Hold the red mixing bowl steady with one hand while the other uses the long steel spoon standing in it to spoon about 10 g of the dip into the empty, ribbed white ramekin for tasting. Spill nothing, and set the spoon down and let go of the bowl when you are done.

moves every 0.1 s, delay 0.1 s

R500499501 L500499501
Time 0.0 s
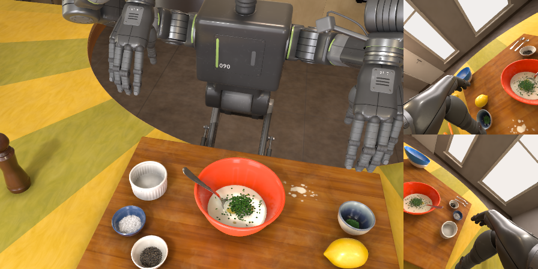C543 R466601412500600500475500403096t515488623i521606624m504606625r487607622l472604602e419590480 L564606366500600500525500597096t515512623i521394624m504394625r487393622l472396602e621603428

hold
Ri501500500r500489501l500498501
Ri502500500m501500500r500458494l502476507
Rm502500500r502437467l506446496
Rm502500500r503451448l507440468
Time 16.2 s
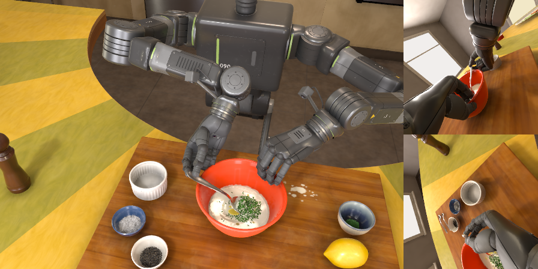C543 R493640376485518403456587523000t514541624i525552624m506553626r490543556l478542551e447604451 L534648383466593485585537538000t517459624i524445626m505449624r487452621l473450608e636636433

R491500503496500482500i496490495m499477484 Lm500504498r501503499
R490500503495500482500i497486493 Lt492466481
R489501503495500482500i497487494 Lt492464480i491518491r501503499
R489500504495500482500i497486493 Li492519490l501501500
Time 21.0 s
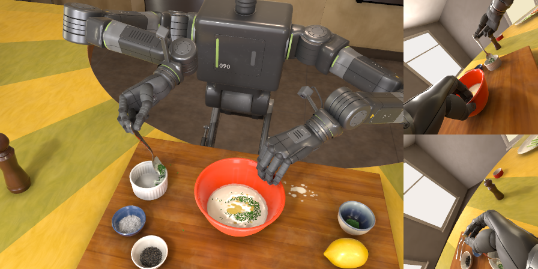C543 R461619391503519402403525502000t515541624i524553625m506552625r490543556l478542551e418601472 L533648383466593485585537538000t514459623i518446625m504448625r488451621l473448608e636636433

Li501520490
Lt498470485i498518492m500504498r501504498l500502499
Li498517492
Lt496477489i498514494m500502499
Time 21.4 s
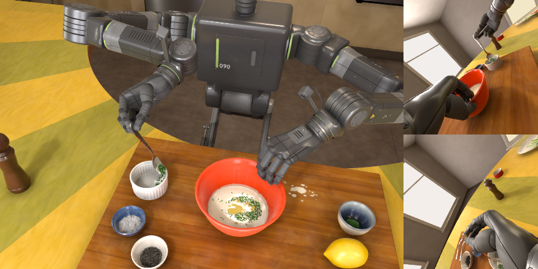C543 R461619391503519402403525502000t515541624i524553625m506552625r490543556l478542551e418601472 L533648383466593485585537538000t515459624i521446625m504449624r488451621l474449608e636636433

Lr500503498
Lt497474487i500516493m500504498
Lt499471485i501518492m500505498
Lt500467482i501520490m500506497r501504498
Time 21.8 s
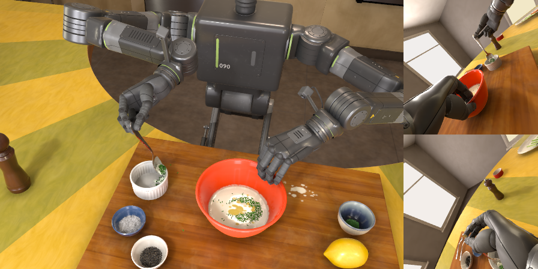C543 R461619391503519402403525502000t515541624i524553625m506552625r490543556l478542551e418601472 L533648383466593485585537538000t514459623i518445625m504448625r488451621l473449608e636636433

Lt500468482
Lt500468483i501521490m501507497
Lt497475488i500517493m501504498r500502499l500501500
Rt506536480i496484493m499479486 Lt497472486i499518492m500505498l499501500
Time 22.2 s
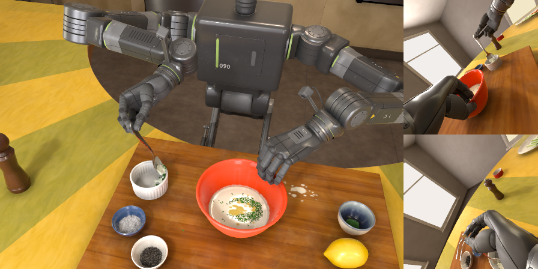C543 R461619391503519402403525502000t515541624i524553625m506552625r490543556l478542551e418601472 L534648383466593485585537538000t515459624i520445625m505449625r488451621l474449608e636636433

Lt498468484i499520491
Ri495486494 Lt498472486i501518492
Ri493489495 Lt497477489i501515493m501504498l500502500
Lt497476489i502516493
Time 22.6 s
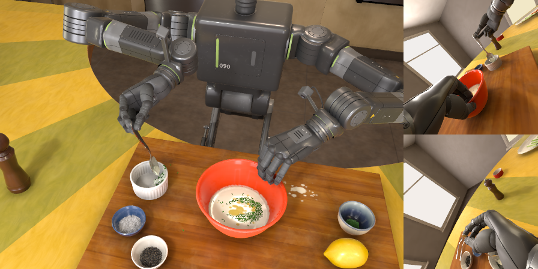C543 R461619391503519402403525502000t515541624i525553625m505552625r490543556l478542551e418601472 L533648383466593485585537538000t514459624i517445625m504448625r488451621l473449608e636636433

Ri495485493 Lt499474487i502517492m501505497
Ri496483492 Lt497476488i499516493m500504498l500502499
Lt497472486i499518492m500505498l500503499
Lt499469483i502520491m500506497
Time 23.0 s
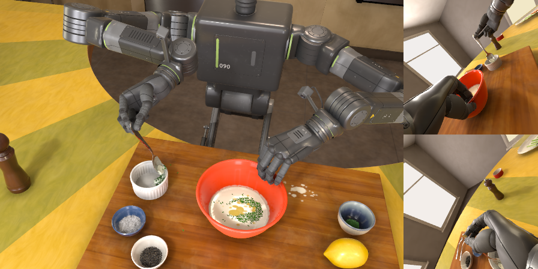C543 R461619391503519402403525502000t515541624i518553625m505552625r490543556l478542551e418601472 L533648383466593485585537538000t514459624i518445625m504448625r488451621l473450608e636636433

Ri501480489m499479487 Lt500467482i502522490m501507497r500503499
Ri501479489 Li502522489m501507496
Rt505536480i500480490 Li500521489
Ri498484492 Lt497475488i500517493m500504498r501502499
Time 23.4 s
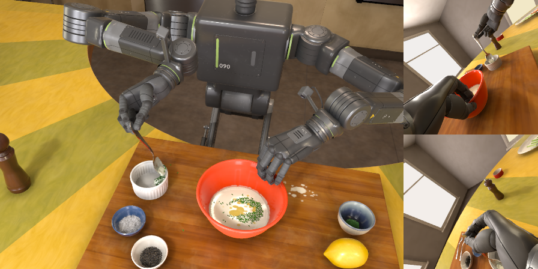C543 R461619391503519402403525502000t517541624i523552624m506552625r490543556l478542551e418601472 L533648383466593485585537538000t516459624i521445625m505449625r487452621l474451608e636636433

Rt503537479i497486493 Lt495477489i499514494m500503499r501501500
hold
hold
hold
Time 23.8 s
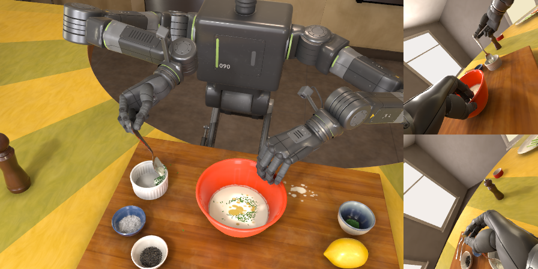C543 R461619391503519402403525502000t516541624i525552625m506552625r490543556l478542551e418601472 L533648383466593485585537538000t516459624i522445626m505449625r488451621l474451609e636636433

Rt502537479i495487493 Lt495475488i498515493
Lt496472485i498517492m500505497r500502499
Ri496485493 Lt497468483i498519491m500506497r500503498
Rt503536480i498483492 Lt498466481i499520490
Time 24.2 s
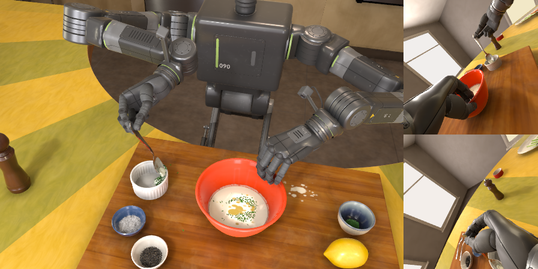C543 R461619391503519402403525502000t515541624i521553624m506552625r490543556l478542551e418601472 L533648383466593485585537538000t516459624i522445625m505449625r488452621l474450609e636636433

Lt497467482i498519491l499503499
Lt495474487i498515493m500503498r500502499
Ri498482491 Lt497473486i501518492m500505498l500503499
Lt498469484i501521491m500506497l501502499
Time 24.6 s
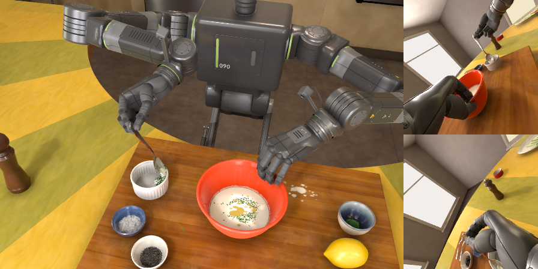C543 R461619391503519402403525502000t515541624i522553624m506552625r490543556l478542551e418601472 L533648383466593485585537538000t514459624i517445625m504448625r487452621l472451608e636636433

Ri498484492 Lt500467481i502522489m500507496r501502499
Ri496488494 Lt499468482i501522489
Ri497486493 Lt497469483i499520490m501506497
Ri498483492 Lt495473486i499517492m501504498r500501500
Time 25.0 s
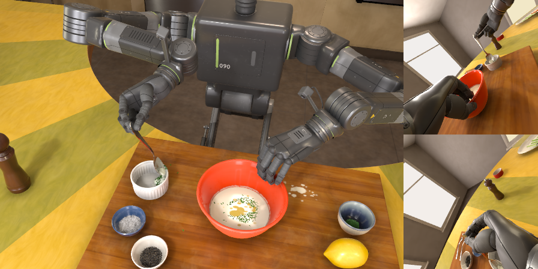C543 R461619391503519402403525502000t516541624i524553624m506552625r490543556l478542551e418601472 L533648383466593485585537538000t516459624i520445625m504449625r488452621l474451608e636636433

Rt502536480i496486494 Lt494477489i499515494m500503499r500500501
R500499501499500501500e503495500
R501499502499500503500i498483492e505489501 Li497514494r500502499
R502499503498500506500i497485493e506488500 Lt496473487i500517492m501504498r500503498l500503499
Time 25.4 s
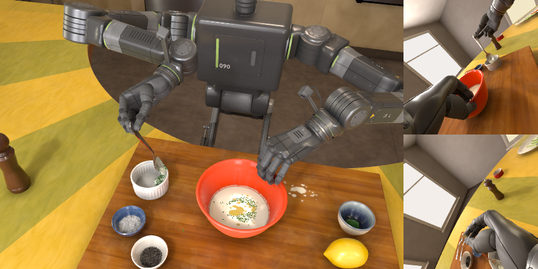C543 R462620391502519402403524502000t515541624i522553625m506552625r490543556l478542551e419600473 L533648383466593485585537538000t515459624i519445626m504449625r488451622l473451608e636636433

R502499504498501507500i497483492 Lt497470485i500520491m501506497r500503498
R502499504497501508500e508489498 Lt497470484i499519491
R503499504497500508500i495491496e509487499 Lt494477489i498514494m500503499r501501500
R502498503497500508500t503538479i494495498m498479486e510487499 Lt495473487i500517493m500504498r501502500
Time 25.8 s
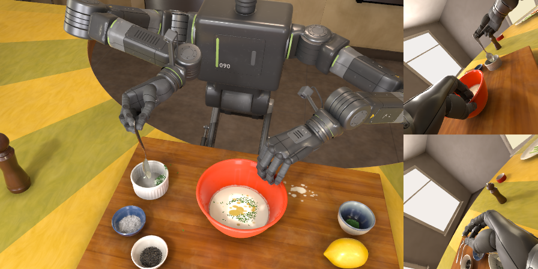C543 R462619392500515401401513502000t515540624i527551624m506552625r490543556l478542551e422595472 L533648383466593485585537538000t515459624i519445625m504449625r487452621l473451608e636636433

R502499502498500506500i495493497 Lt497470485i501520491m500505497r501502499
R500499502499501503500t503536479i495486493e505494499 Lt497470484i498520491
Rt503535480i495483492 Li498518491
Lt497467481i499521490m501506497
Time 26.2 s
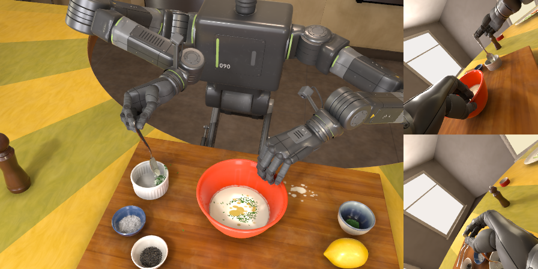C543 R463619392499514401400508503000t515542624i524554625m506552625r490543556l478542551e424593472 L533648383466593485585537538000t516459624i520445626m504449625r488452621l474451608e636636433

Lt496470484i499519491m501505497
Lt499468482i502523488m500507496
Li499522489
Lt495468482i497519491m500505497r500501500
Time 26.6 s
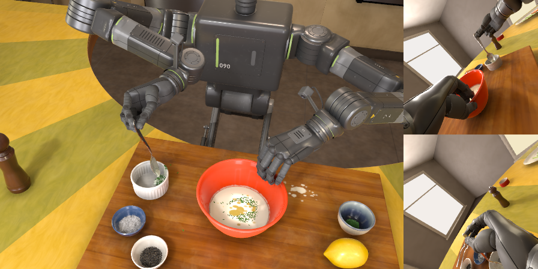C543 R463619392498514401400508503000t515542624i524554625m506552625r490543556l478542551e424593472 L533648383466593485585537538000t517459624i521446625m504450624r488452621l474451608e636636433

Lt495468483m501505498
Lt497467482i499521490m501506497r500502499
Lt498468482i501523489r500503499
Lt497469484i500522490
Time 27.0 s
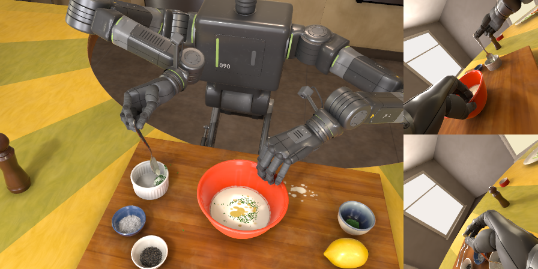C543 R463619392499514401400508503000t515542624i524554625m506552625r490543556l478542551e424593472 L533648383466593485585537538000t516459624i521445626m504449625r488452621l473452608e636636433

Lt495472486i499518492m500505498r500502499
Lt494476488i499516492m500503498r501500500
Li497515494m501502499
Lt491473487i495512495r500501500
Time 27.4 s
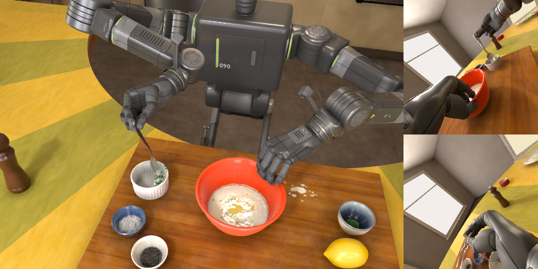C543 R463619392498514401400508503000t515542624i524554625m506552625r490543556l478542551e424593472 L533648383466593485585537538000t517459624i522445625m504449624r488451622l474451609e636636433

Lt492473486i498516493m500503499r500502499
Lt494470484i498519491m500505498r500503498l501503498
R499499501 Lt496467482i498521490m500506497r500503499
R495499500500500497500e498496505 Lt493473486i497516493m500503498r500502499
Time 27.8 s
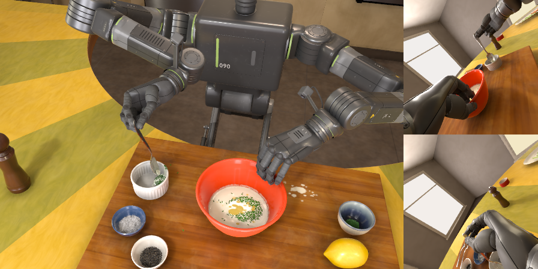C543 R463619392498514401400508503000t515542624i524554625m506552625r490543556l478542551e424593472 L533648383466593485585537538000t517459624i523445626m504450625r487452622l474451608e636636433

R489500500501500492500e494492512 Lt492477489i497513494m500502499r500501500l501504499
R481500500502500486500e485498518 Lt493474487i498516493m501503499
R475501499502500481500i496483491e476507522 Lt492477489i498514494m501502499
R472501499502500479500e472513524 Lt493474487i498517493m500504498l502503498
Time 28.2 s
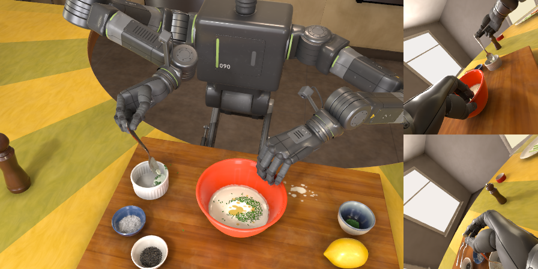C543 R457620392501516401403524503000t515542624i524554625m506552625r490543556l478542551e419592478 L533648383466593485585537538000t516459624i522445626m505449625r487451622l473451609e636636433

R471502498502500478500e473514525 Lt494470484i497518491
R473503499502500478500i495487494e475518523 Lt495466481i497520490m500506497l502504498
R474503498502500478500e477521521 Li498521490
R476505499503499479500 Lt496467482
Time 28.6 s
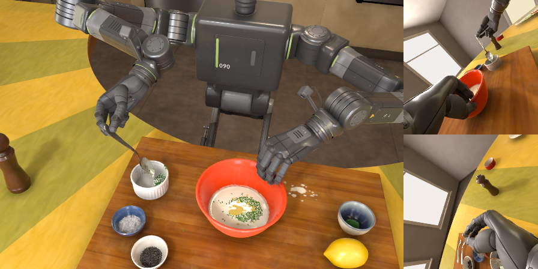C543 R446622391506517402414551504000t515541624i523553625m506552625r490543556l478542551e410599487 L533648383466593485585537538000t516459624i521445625m504449625r487451622l473451608e636636433

R477505499503499479500i496484492
R479507499502500479500
R481507499502500479500i498480490
R483509499502500479500i501477488m499481488
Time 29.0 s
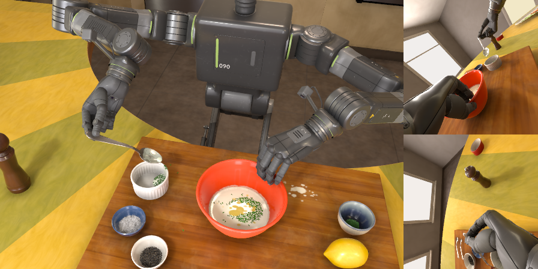C543 R438625390511518402432573506000t516541624i519554624m506551625r490543556l478542551e404605494 L533648383466593485585537538000t516458624i520445626m504449625r487451622l473451608e636636433

R484508499502500479500i499479489
R486509499503500478500i497484492
R488508499503499478500t501537479i497487493
R491509500503499479500i496491496
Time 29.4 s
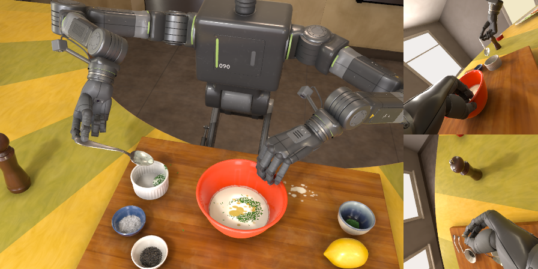C543 R432628389517517403456589508000t514540624i526550623m505552625r490543556l478542551e400610499 L533648383466593485585537538000t516458624i520445626m504449625r487451622l473451608e636636433

R494507499502499479500t503538479i496493497m499480487e496507508
R500506499502500479500t504537480i497488495
R508504498502501479500
R528500496502504483500 Lt495468482i499522489r501502499
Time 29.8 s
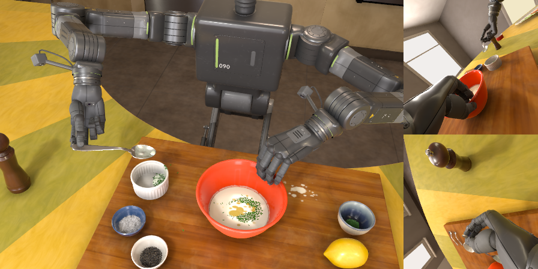C543 R432631388521514403482598511000t514541624i526551624m506552625r490543556l478542551e399613501 L533648383466593485585537538000t516458624i520445626m504449625r487451622l473451608e636636433

R545495493501507488500i495490495m498479486
R558491491500509494500
R561491491500511498500e524477460 Lt493474487i499518492m501503498
R562491492500512501500i497486494e532473455 Lt493478489i499515493m501502499l501503499
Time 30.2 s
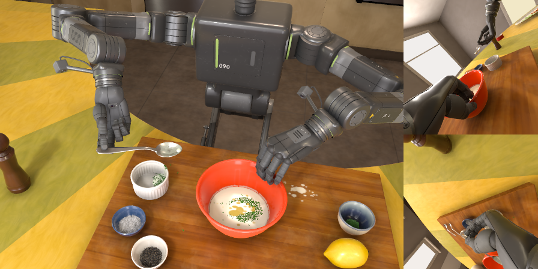C543 R451629384512513402495599513000t514541624i523552624m506552625r490543556l478542551e405608489 L533648383466593485585537538000t516459624i523445626m504449625r488452622l474452608e636636433

R562493493500512502500e539473453 Lt493473487i497516493m501503499r500502499
R562495493500512505500e548473451 Li495513495m500501500
R558496492501511509500t504537479i495491496 Lt492472486i497515493m500502499
R549496493502509514500i495493497 Lt493470484i497519491m500504498
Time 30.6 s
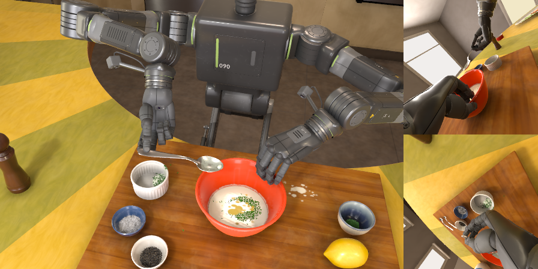C543 R474627381495514401490598515000t515540624i526551624m506552625r490543556l478542551e422597471 L533648383466593485585537538000t516459624i521445626m504449625r487452622l474451609e636636433

R537496495503506517500i495491496 Lt495467481i498522489m500506496
R525495497504503520500i496488494 Li497521490m500506497
R517496498505501521500i496486493 Lt494470484i497518492m500504498
R513497498505500521500 Lt495468482i498521490m501505498r501503498l502504498
